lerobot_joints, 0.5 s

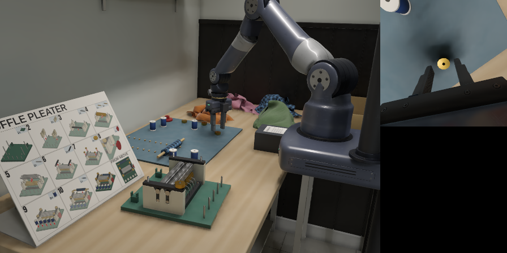R joints 29 61 77 0 42 -2, 499 -248 44, -1 0 -100, -45 -89 0, 43. Torso joints 578. Base. Camera 5 1119 510, 40 -87 -31, -91 -42 2
{"j1.pos": 29.4, "j2.pos": 60.8, "j3.pos": 77.3, "j4.pos": -0.1, "j5.pos": 42.4, "j6.pos": -2.4, "grip.pos": 39, "t1.pos": 578.3, "forward.pos": 0.0, "left.pos": 0.0, "turn_left.pos": 0.0}

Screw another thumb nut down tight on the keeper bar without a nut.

{"j1.pos": 29.4, "j2.pos": 63.1, "j3.pos": 76.9, "j4.pos": -0.3, "j5.pos": 40.1, "j6.pos": -2.3, "grip.pos": 39, "t1.pos": 578.3, "forward.pos": 0.1, "left.pos": -0.1, "turn_left.pos": 0.0}
